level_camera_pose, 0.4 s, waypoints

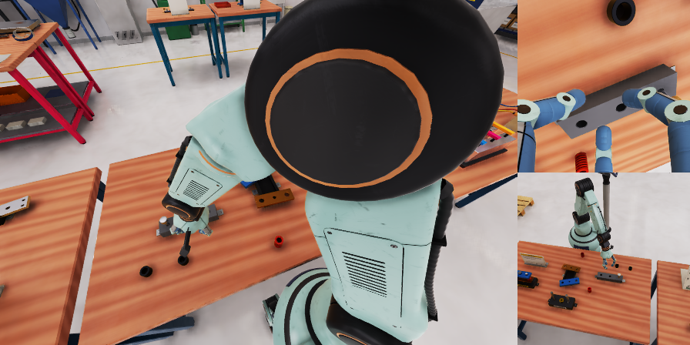R -208 568 236, -24 96 15, -84 -28 46, 43, tips 0 -30 147, 26 15 147, -26 15 147. Base. Head -20 52. Camera 658, 0 78 62, 100 0 0
R448642309476596515416472546043t500500500i500500500m500500500 B500500500 E500500

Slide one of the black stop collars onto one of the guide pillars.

R439648287478597507409476533044t500501501
